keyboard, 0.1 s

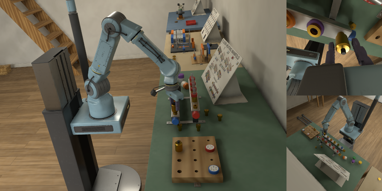R 73 650 1187, -1 100 1, 42 1 -91, 41. Base. Camera 1591, -5 44 90, 99 11 0

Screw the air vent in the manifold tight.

> a3 s3 q12
